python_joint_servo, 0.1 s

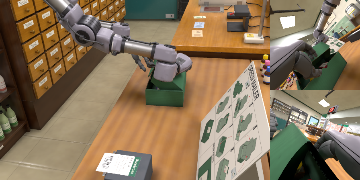R joints 30 -11 47 68 -68 -80, 538 73 948, -4 63 -77, 39 72 57, 0, tips 15 51 121, 21 55 126, 5 49 125, -12 43 55, -28 40 51. L joints -23 -1 106 93 -38 -97, 387 73 953, 60 -46 -66, -52 40 -76, 45, tips 15 -17 124, 23 -77 125, 5 -77 125, -11 -40 66, -27 -37 59. Torso joints 641. Base. Camera 739 -1061 1504, -30 82 -49, 95 31 -6
right.servo_j([0.530, -0.189, 0.822, 1.186, -1.191, -1.393])
right.gripper.move(0.000)
right.move_thumb(0.015, 0.051, 0.121)
right.move_index(0.021, 0.055, 0.126)
right.move_middle(0.005, 0.049, 0.125)
right.move_ring(-0.012, 0.043, 0.055)
right.move_little(-0.028, 0.040, 0.051)
left.servo_j([-0.409, -0.009, 1.844, 1.625, -0.655, -1.700])
left.gripper.move(0.045)
left.move_thumb(0.015, -0.017, 0.124)
left.move_index(0.023, -0.077, 0.125)
left.move_middle(0.005, -0.077, 0.125)
left.move_ring(-0.011, -0.040, 0.066)
left.move_little(-0.027, -0.037, 0.059)
torso.move(0.641)
base.move(0.000, 0.000, 0.000)

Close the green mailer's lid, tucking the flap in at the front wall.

right.servo_j([0.521, -0.189, 0.832, 1.184, -1.192, -1.393])
right.gripper.move(0.001)
right.move_thumb(0.020, 0.078, 0.104)
right.move_index(0.019, 0.032, 0.115)
right.move_middle(0.005, 0.032, 0.113)
left.servo_j([-0.366, -0.003, 1.785, 1.646, -0.653, -1.722])
left.gripper.move(0.044)
left.move_index(0.023, -0.076, 0.125)
left.move_middle(0.005, -0.076, 0.125)
left.move_ring(-0.012, -0.040, 0.065)
left.move_little(-0.027, -0.038, 0.059)
